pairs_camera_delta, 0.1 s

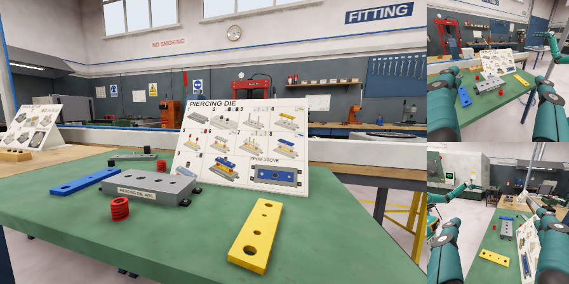R 275 -240 229, -98 4 20, 18 -30 94, 126, tips 0 -75 146, 12 74 147, -12 74 147. L -468 -153 159, 78 -4 63, 63 14 -77, 126, tips 0 75 145, 12 -74 147, -12 -74 147. Base. Head -12 10. Camera 1077, 0 -98 -17

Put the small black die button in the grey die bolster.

R: position x=-1 y=-1 z=-1 | L: position x=-1 y=+0 z=-1 | base forward=+0 left=-7 turn_left=+0.4
